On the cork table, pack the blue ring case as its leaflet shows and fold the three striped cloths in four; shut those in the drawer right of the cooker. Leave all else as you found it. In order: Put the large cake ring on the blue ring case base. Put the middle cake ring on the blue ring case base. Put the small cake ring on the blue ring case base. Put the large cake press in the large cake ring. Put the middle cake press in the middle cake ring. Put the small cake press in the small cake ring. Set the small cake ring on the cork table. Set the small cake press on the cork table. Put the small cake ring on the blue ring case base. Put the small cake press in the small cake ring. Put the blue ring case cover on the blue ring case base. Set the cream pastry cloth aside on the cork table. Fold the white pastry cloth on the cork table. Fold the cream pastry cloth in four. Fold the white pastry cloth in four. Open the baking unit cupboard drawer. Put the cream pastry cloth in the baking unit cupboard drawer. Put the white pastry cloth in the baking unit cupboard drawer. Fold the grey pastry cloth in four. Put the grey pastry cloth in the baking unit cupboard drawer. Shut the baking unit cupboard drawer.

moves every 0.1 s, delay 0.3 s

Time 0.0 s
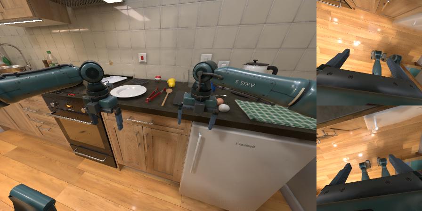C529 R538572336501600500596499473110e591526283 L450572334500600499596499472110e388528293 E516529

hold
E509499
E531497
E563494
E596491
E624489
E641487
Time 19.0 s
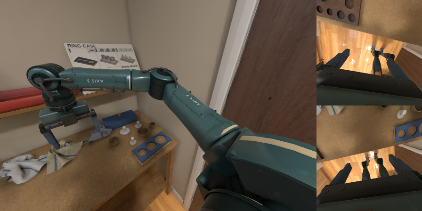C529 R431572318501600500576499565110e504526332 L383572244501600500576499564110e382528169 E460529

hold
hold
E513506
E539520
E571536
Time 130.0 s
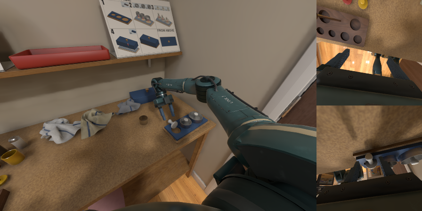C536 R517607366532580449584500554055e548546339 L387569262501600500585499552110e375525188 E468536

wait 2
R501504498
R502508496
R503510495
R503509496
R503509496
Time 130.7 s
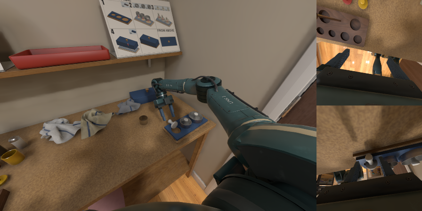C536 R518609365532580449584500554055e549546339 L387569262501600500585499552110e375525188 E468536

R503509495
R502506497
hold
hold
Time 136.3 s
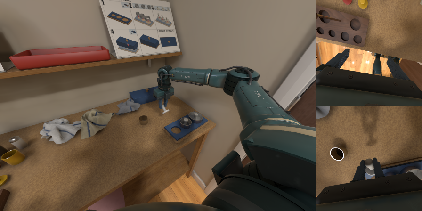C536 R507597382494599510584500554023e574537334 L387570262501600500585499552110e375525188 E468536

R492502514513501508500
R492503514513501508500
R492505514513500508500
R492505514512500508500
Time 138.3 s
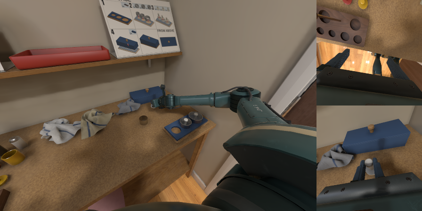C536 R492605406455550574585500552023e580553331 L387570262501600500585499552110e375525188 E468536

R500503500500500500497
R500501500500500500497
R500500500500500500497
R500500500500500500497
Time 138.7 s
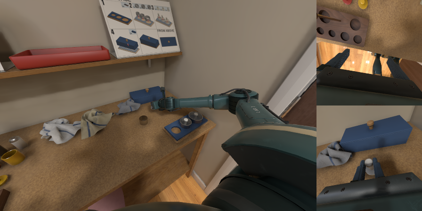C536 R492608406455550574585500552023e580555331 L387570262501600500585499552110e375525188 E468536

R500500500500500500497
R500500500500500500497
R500500500500500500497
R500500500500500500497
R500502500500500500497
R500504500500500500497
R500504500501500500497
R501503500501500500497
R501502500500500500497
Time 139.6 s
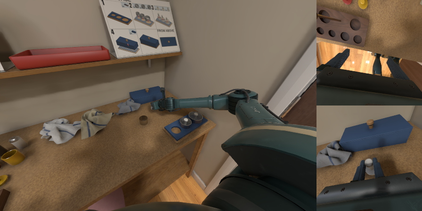C536 R492609406455550574585500552023e579556331 L387570262501600500585499552110e375525188 E468536

hold
hold
R500500500500500500497
R500500500500500500497
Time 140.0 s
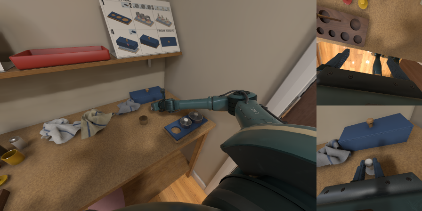C536 R492610406455550574585500552023e579556331 L387570262501600500585499552110e375525188 E468536

R500500500500500500497
R499500500500500500497
R499500500500500500497
R499500500500500500497e499504500
R500500500500500500497
R500500499500500500497
R500499500500500500527
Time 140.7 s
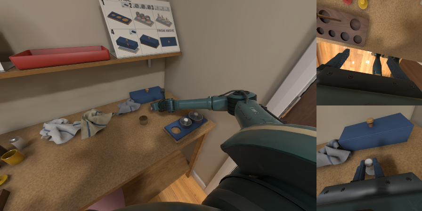C536 R492610406455550574585500552023e579557331 L387570262501600500585499552110e375525188 E468536

R500500500
hold
hold
hold
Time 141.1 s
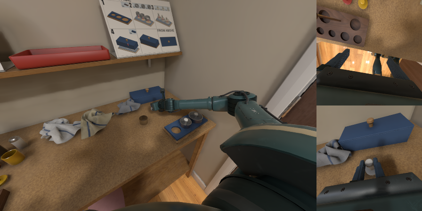C536 R492610406455550574585500552030e579557330 L387569262501600500585499552110e375525188 E468536

hold
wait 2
R501492498498501499500
R502484497497501498500
R503480496496501498500
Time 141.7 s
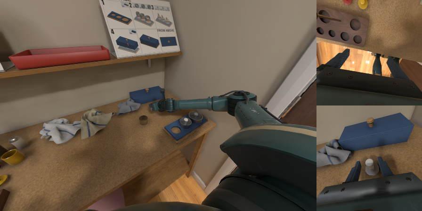C536 R492610406455550574585500552050e579557330 L387569262501600500585499552110e375525188 E468536

R503482496496502497500
R501483496496502497500
R500485495495502498503
R500490494494507500500
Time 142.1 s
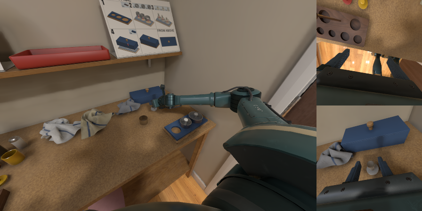C536 R493604404457554572586500551050e581553331 L387569262501600500585499552110e375525188 E468536

R499494493493512501500
R496498491492515502500
R495499491491515502503
R495501490491515502500
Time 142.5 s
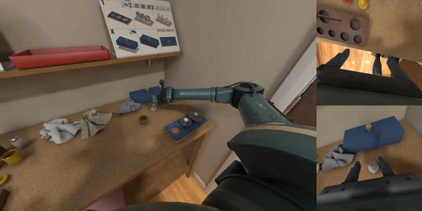C536 R493598402464561571590502544053e580549331 L387569262501600500585499552110e375525188 E468536

R495501490492515502500
R495501490492515502500
R495501490491515502504
R495501490491515503500
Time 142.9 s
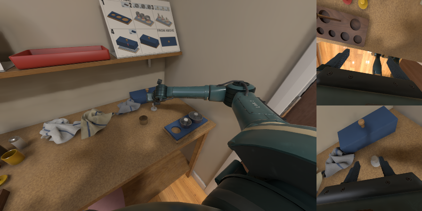C536 R491598397479570569598510519056e573549334 L387569262501600500585499552110e375525188 E468536

R495501489492515503500
R495502489492515502500
R495502489491515502504
R495501489491515502500
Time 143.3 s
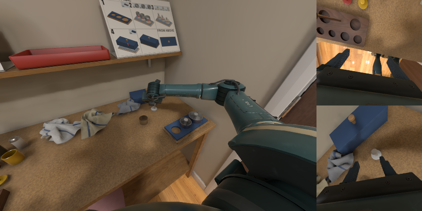C536 R489598393490577563599515498060e568549336 L387569262501600500585499552110e375525188 E468536

R495501489491515502500
R494501489492515502500
R494500489492515502504
R494500488491514502500
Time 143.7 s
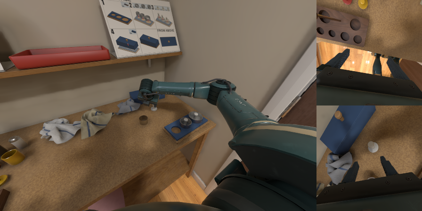C536 R487599388501584554595516474064e560549338 L387569262501600500585499552110e375525188 E468536

R494500488491514502500
R494501488492515502500
R494501488492515502504
R494501488491515502500
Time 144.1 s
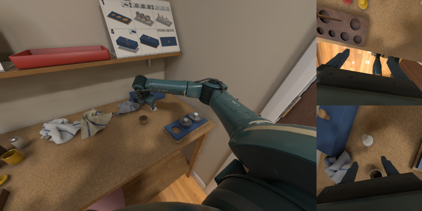C536 R484599383509590542587514452068e553549338 L387569262501600500585499552110e375525188 E468536

R494501488491515502500
R494501488492515502500
R493500488492515503504
R494502489491515503500
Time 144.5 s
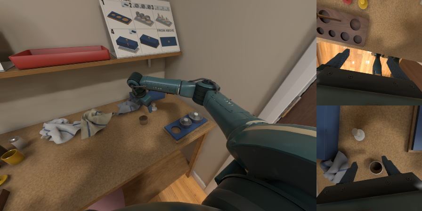C536 R482599378514595528573509433072e547550339 L387569262501600500585499552110e375525188 E468536

R495504490492514502500
R496508493495508501500
R497511496
R499513499
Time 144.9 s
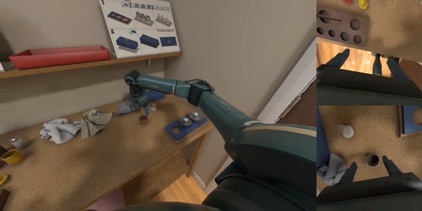C536 R479600373515598511554501416076e541551338 L387569262501600500585499552110e375525188 E468536

R500513500
R500510501
R500506500
hold
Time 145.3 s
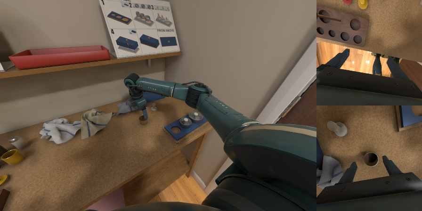C536 R478605372515599509553500415076e540553338 L387569262501600500585499552110e375525188 E468536

R500501500
R500500501500501500500
hold
hold
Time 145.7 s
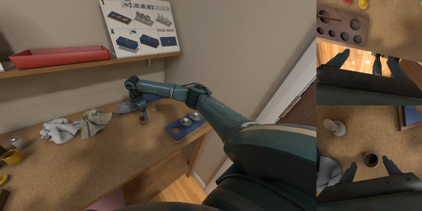C536 R478607372515598509553500415076e540554338 L387569262501600500585499552110e375525188 E468536

hold
R500506499
R500512498
R501516498
R500515498
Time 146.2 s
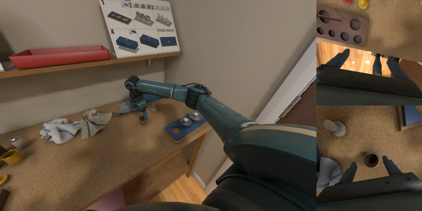C536 R478607372515599509552500415076e540554338 L387569262501600500585499552110e375525188 E468536

R500515498
R500514498
R500509499
hold
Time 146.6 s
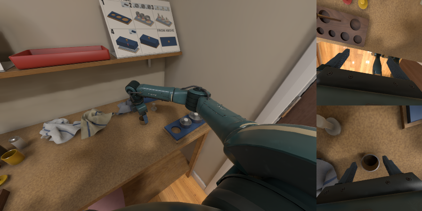C536 R478614371515598509552500415076e540557337 L387569262501600500585499552110e375525188 E468536

R500500500
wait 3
R500500500500500500497
R500500500500500500497
R500500500500500500497
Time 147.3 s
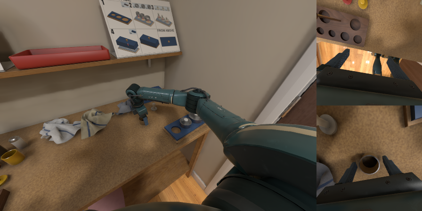C536 R478617371515598509552500415076e540558337 L387569262501600500585499552110e375525188 E468536

hold
R500500500500500500497
hold
R500500500500500500497
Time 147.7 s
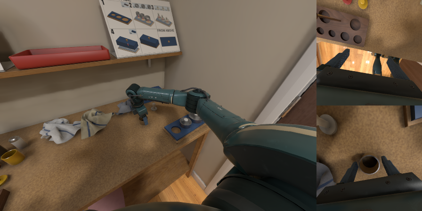C536 R478617371515598509552500415070e540558337 L387569262501600500585499552110e375525188 E468536

hold
R500500500500500500497
hold
R500500500500500500497
